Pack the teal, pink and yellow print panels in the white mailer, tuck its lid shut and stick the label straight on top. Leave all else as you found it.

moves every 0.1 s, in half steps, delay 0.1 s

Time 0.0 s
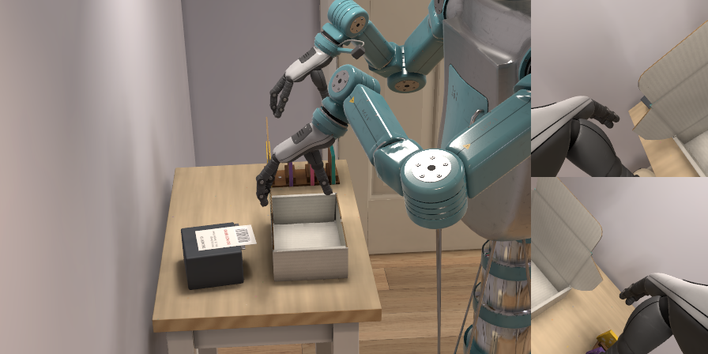C526 R511684701500600500401500484096t515488623i521606624m504606625e574681747 L504684604500600500599500516096t515512623i521394624m504394625e553650540

hold
B495500497
B482499491
B466499484
B456499479
B453498477
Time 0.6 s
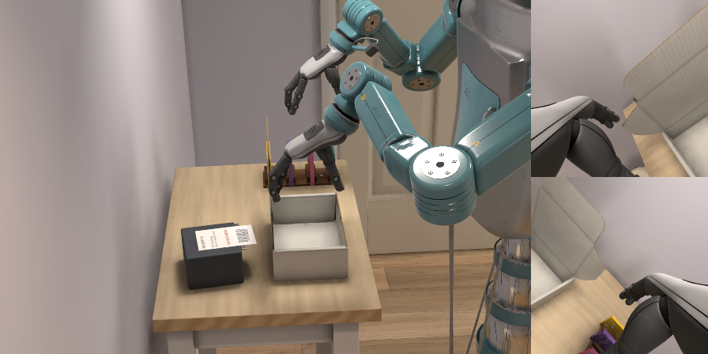C526 R523684707500600500401500487096t515488623i521606624m504606625e584681750 L512684609500600500599500512096t515512623i521394624m504394625e558650543

B460498480
B473499487
B490500495
hold
hold
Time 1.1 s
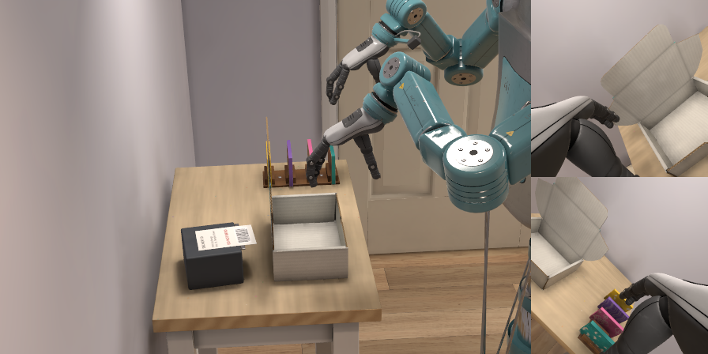C526 R543684714500600500400500492096t515488623i521606624m504606625e609681755 L526683618500600500600500507096t515512623i521394624m504394625e570650550

hold
hold
hold
hold
R494510504498500500500t500503501i500497501m500497500 L498508500504502500500t500497501i500503501m500503500
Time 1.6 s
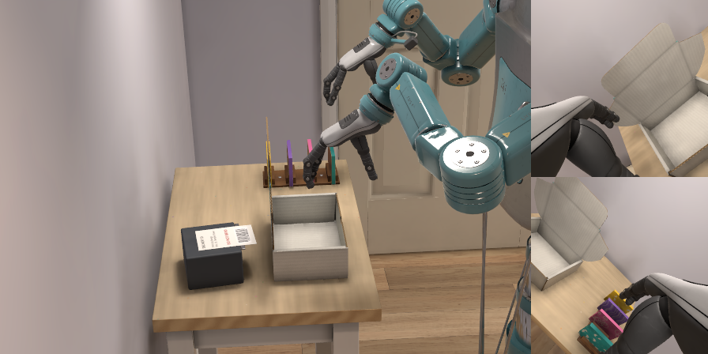C526 R541684714500600500400500492096t515488623i521606624m504606625e608681755 L525684617500600500600500507096t515512623i521394624m504394625e569650550

R492520510494502500500t500508501i500492501m500491500 L500516500506504500500t500492501i500508501m500509500
R488530514492502500500t500512501i500489501m500488500 L502526500510508500500t500488501i500511501m500512500
R484534518490502500500t500511500i500488500m500488500 L500532500512510498500t500488500i500512500m500512500
R482540520490502500500t500511500i500489500m500488500 L498538498514510498500t500489500i500511500m500512500
R482544520488502500500t500512500i500489500m500488500 L498542498516512500500t500488500i500511500m500512500
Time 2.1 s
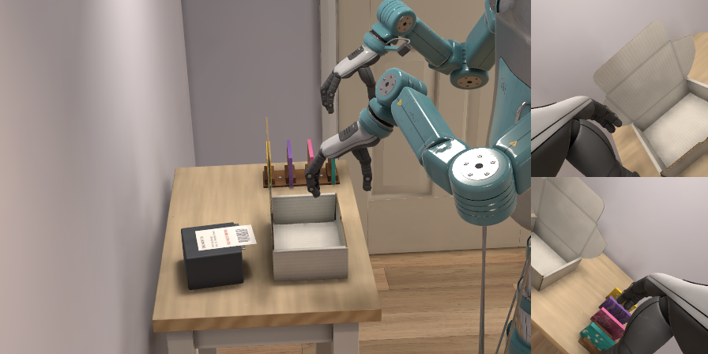C526 R538691717500600494400500494077t515501624i521592625m504593625e613682754 L525689618501600508600499501076t515499624i521408625m504407625e573653546

R482546522488504500500t500513500i500488500m500488500 L500546500518512500500t500486500i500512500m500512500
R482546522488504500500t500512500i500489500m500488500 L498546500518512500500t500488500i500511500m500512500
R480544522490504500500t500511500i500488500m500488500 L498546500516514498500t500489500i500512500m500512500
R480544522490502500500t500510500i500488500m500488500 L498544500516514498500t500491500i500510500m500511500
R480542520488502500500t500509500i500494500m500495500 L500540500516510500500t500493500i500506500m500505500
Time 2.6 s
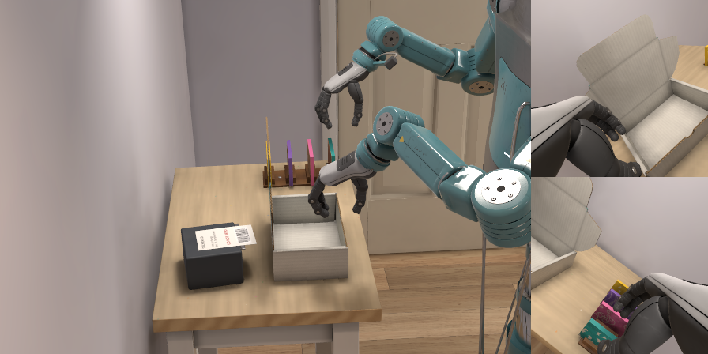C526 R533702722501599483400500496041t515518624i521574626m504574625e619685751 L525702618504597522599499489041t515482624i521426626m504426625e581660540

R482540520490504500500t500504500i500495500m500495500 L500536500514508500500t500497500i500503500m500503500
R486534516492504500500t500503500i500497500m500497500 L498528500512508500500t500501500
R490526512494502500500i500497499m500499499 L498522498508506500500t500496499i500505499m500503499e508500492
R492518508494500500500t501512498i500491498m500496499 L500516500506504500500t500498500i500501500m500501500
R494512506t500502500i500499500m500499500 L500512500504504500500
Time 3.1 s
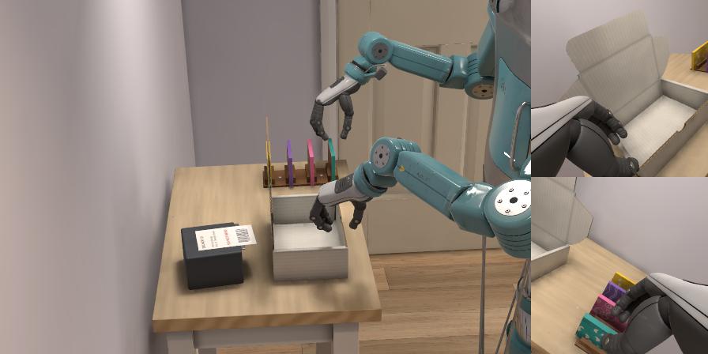C526 R529711726501597475400501498027t515525624i521566625m504568625e621687749 L525709618506595532598500482029t515476624i521432625m504431625e586663537

R496506504t501508498i500495499m500497499
Rt499496501i500504501m500501501 Li500499500
hold
Rm500501501
R500502500t500498500
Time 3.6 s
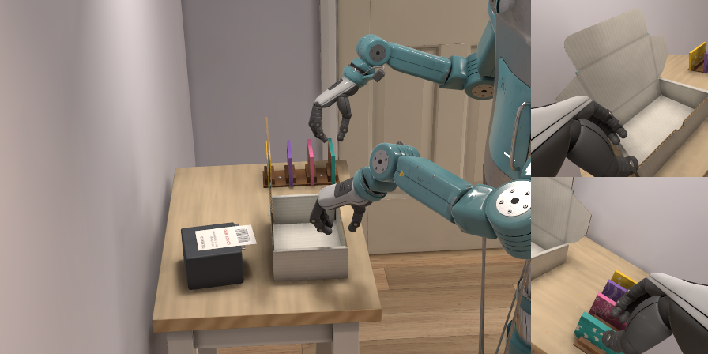C526 R529713727501597474400500498023t515528624i521566625m504567626e621687749 L525710619506594533598500481029t515475625i521431625m504431625e587663536

R500518500
R500536500
R500544500
R500546500t500503500i500497500m500497500
R500542500t500505500i500495500m500494500
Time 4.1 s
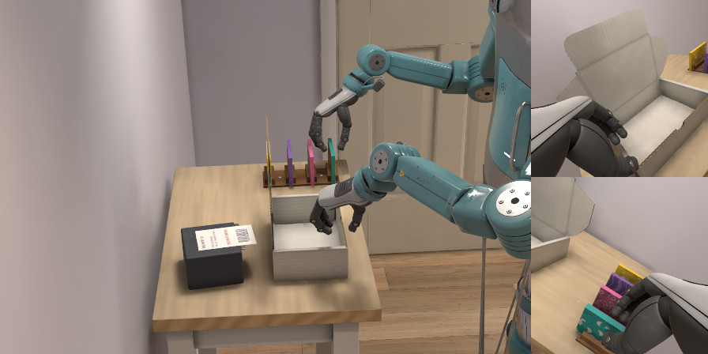C526 R528720727501597474400500498025t515527624i521566625m504567626e622688747 L525710619506594533598500481029t515475625i521431625m504431625e587663536

R500534500i500495500
R500520500t500504500i500495500m500494500
Rt500504500i500495500m500494500
Rt500504500i500495500m500494500
Rt500504500i500494500m500494500
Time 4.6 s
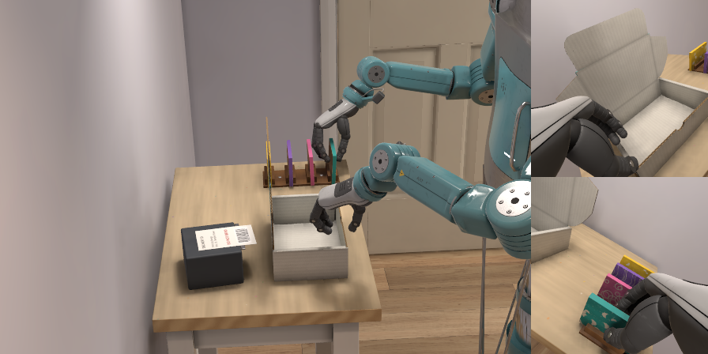C526 R528726727501597474400500498010t515533624i521559626m504558626e623690746 L525710619506594533598500481029t515475625i521431625m504431625e587663536

Rt500504500i500494500m500499499
R500500500t500501500i500498500m500498499
Rt500507498i500495498m500496498
Rt501515494i499490495m500493497
R500496500t502519492i499487494m500491496
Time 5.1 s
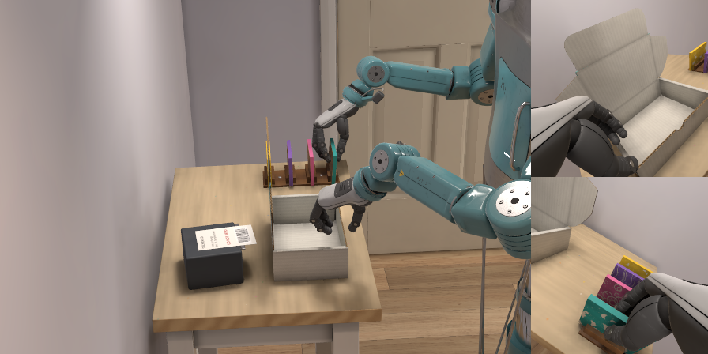C526 R528726727501597474400500498005t515536624i521556626m504556626e623690746 L525710619506594533598500481029t515475625i521431625m504431625e587663536

R500470500t502518493
R500438500t502519493i499487495
R500416500
R496410494498504498500
R478426476494514494500e450498497
